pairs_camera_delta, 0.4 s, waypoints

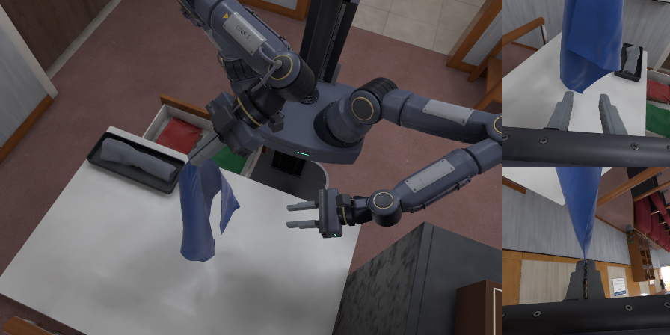R -102 -19 667, -75 60 29, 47 79 -39, 2. L 104 124 909, -92 13 38, 7 -88 47, 34. Base. Camera 1940, 5 -47 -88

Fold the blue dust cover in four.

R: position x=+0 y=+0 z=+0 rotation rx=+0.0 ry=+0.0 rz=-0.1 grip=-2 | base forward=+0 left=+0 turn_left=+0.0
